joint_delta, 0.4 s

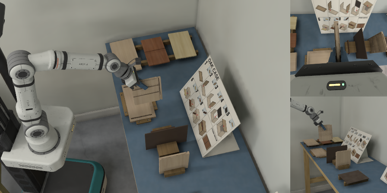R joints -27 2 113 -19 30 18, 554 210 296, 59 12 -80, 35 -93 12, 12. Torso joints 449. Base. Camera 766 -843 1680, -12 58 -81, 99 14 -4

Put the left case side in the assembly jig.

R364534527385482738488 B500500500
